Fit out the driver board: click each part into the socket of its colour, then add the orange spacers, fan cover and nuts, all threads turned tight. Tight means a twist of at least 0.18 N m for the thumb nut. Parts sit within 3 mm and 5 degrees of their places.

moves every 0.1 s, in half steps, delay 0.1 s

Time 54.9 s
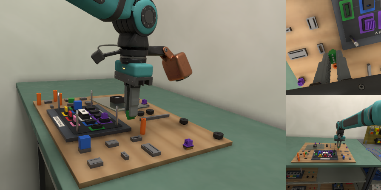C514 R488548389500600500451500587013

R412470502500498500500
R412512502
R419544501
R441566500500498503500
R459570500
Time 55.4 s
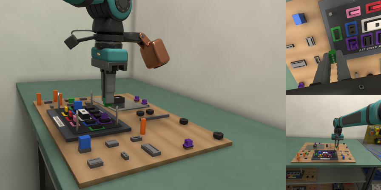C514 R473544389501600500450501586013

R477552499
hold
hold
hold
hold
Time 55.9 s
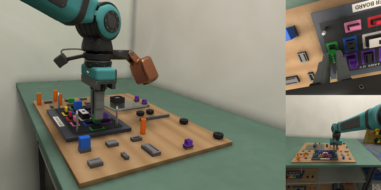C514 R467553389500600500449500586013

R499502499
R497506497
R497510497
R499512496
R500516497
R500520497
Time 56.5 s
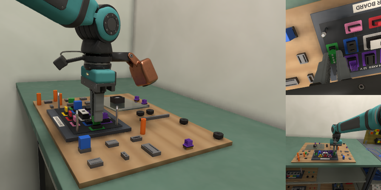C514 R467555389500600500449500586013

R499524499
R499526499
R499528499
R499532499499500499500
hold
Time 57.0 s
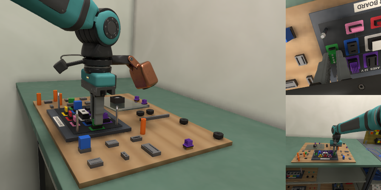C514 R467557389500600500449500586013

hold
hold
R497514497
R497498497
R497494497
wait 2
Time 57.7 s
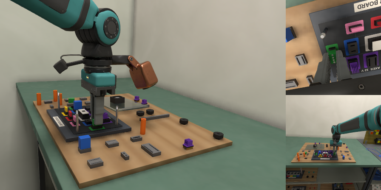C514 R467557389500600500449500586013

hold
R497494497500500500511
hold
R499482499
R500470497
